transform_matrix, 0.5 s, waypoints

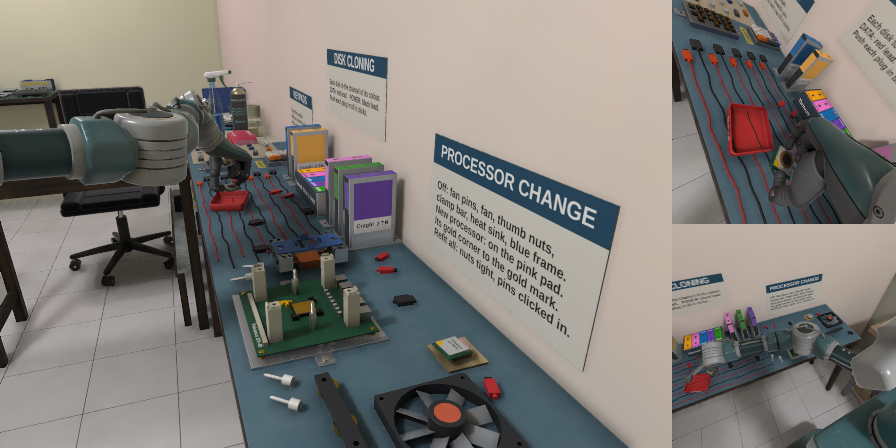R 542 331 66, 0 -1 -100, 85 52 -1, 21, tips 17 22 107, 17 71 108, 6 45 65, -10 42 58, -22 41 52. Base. Camera 371 -773 429, 34 86 -38, 93 -37 -1
matrix: -0.522 0.853 -0.001 0.542 0.853 0.522 -0.013 0.331 -0.011 -0.008 -1.000 0.066; gripper: 0.021; thumb: 0.017 0.022 0.107; index: 0.017 0.071 0.108; middle: 0.006 0.045 0.065; ring: -0.010 0.042 0.058; little: -0.022 0.041 0.052
base: 0.000 0.000 0.000

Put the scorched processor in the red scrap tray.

matrix: -0.533 0.846 0.001 0.542 0.846 0.533 -0.004 0.341 -0.004 -0.002 -1.000 0.064; gripper: 0.006; thumb: 0.017 0.024 0.105; index: 0.017 0.066 0.106; little: -0.021 0.041 0.052
